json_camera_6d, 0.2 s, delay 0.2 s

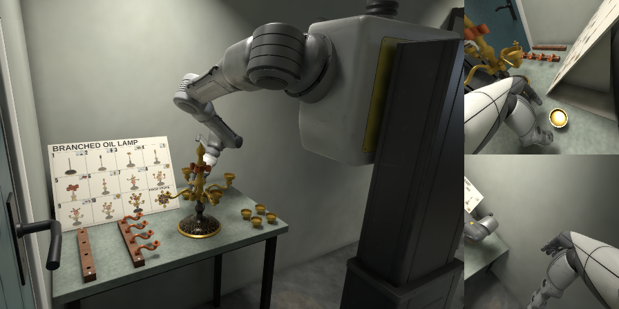R 246 -287 1207, 1 95 31, -69 -22 69, 104, tips 9 -10 133, 25 112 135, 7 113 135, -11 113 131. L -161 132 1204, -35 83 43, 21 -38 90, 39, tips 12 -13 134, 16 -89 135, 6 -47 80, -11 -43 71. Base. Camera 543, 5 -96 -28
{"right": {"position": [0.246, -0.287, 1.207], "rotation": [-0.722, 0.222, -0.655, -0.692, -0.221, 0.688], "gripper": 0.104, "thumb": [0.009, -0.010, 0.133], "index": [0.025, 0.112, 0.135], "middle": [0.007, 0.113, 0.135], "ring": [-0.011, 0.113, 0.131]}, "left": {"position": [-0.161, 0.132, 1.204], "rotation": [-0.913, -0.405, 0.048, 0.214, -0.377, 0.901], "gripper": 0.039, "thumb": [0.012, -0.013, 0.134], "index": [0.016, -0.089, 0.135], "middle": [0.006, -0.047, 0.080], "ring": [-0.011, -0.043, 0.071]}, "base": [0.000, 0.000, 0.000]}

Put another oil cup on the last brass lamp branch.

{"right": {"position": [0.246, -0.287, 1.207], "rotation": [-0.722, 0.222, -0.655, -0.692, -0.221, 0.688], "gripper": 0.104, "thumb": [0.009, -0.010, 0.133], "index": [0.025, 0.112, 0.135], "middle": [0.007, 0.113, 0.135], "ring": [-0.011, 0.113, 0.131]}, "left": {"position": [-0.168, 0.140, 1.208], "rotation": [-0.911, -0.409, 0.046, 0.217, -0.380, 0.899], "gripper": 0.037, "thumb": [0.012, -0.013, 0.134], "index": [0.016, -0.086, 0.135], "middle": [0.007, -0.047, 0.080], "ring": [-0.011, -0.043, 0.072]}, "base": [0.000, 0.000, 0.000]}
